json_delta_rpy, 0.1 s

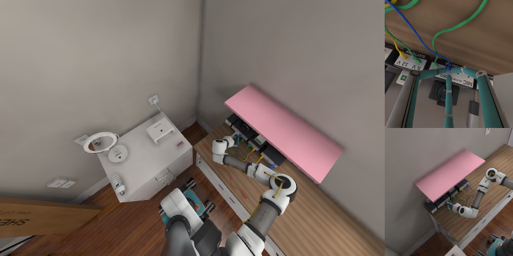R 664 128 815, 80 -7 -59, 19 97 15, 13, tips 0 -13 200, 11 7 199, -11 7 200. Base. Camera 129 47 1759, 30 35 -89, 76 -65 0

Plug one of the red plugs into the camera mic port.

{"arm": {"position": {"x": -11.0, "y": 4.7, "z": 2.5}, "rotation": {"roll": 0.2, "pitch": 0.5, "yaw": 3.9}}}
